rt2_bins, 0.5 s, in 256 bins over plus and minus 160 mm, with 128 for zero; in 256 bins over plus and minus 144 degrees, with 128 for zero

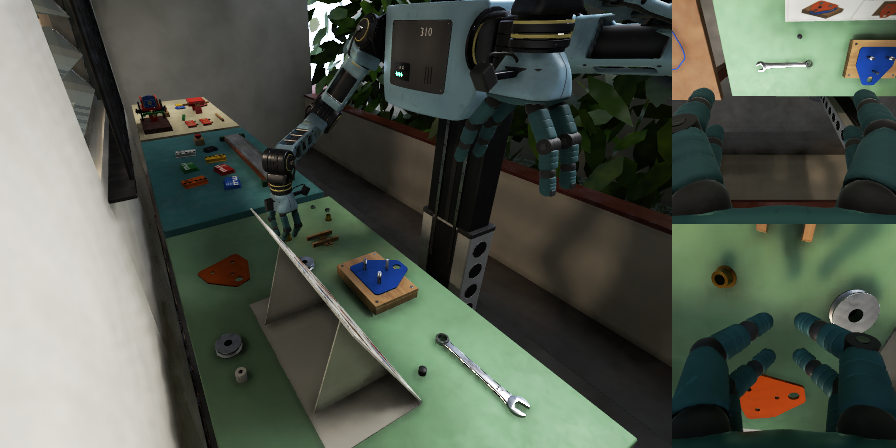R 420 -161 76, 0 0 -100, -19 98 0, 17, tips 19 -16 131, 19 16 131, -19 16 131, -19 -16 131. L 302 421 451, 0 0 -100, 0 -100 0, 112, tips 19 66 131, 19 -66 131, -19 -66 131, -19 66 131. Base. Camera 705 696 620, -40 -76 -50, -88 48 -2

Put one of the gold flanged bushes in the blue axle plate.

0 120 84 128 128 128 128 218 128 128 128 128 128 128 128 128 128 128 128 128 128 128 128 128 128 128 0 128 128 128 128 128 128 128 128 128 128 128 128 128 128 128
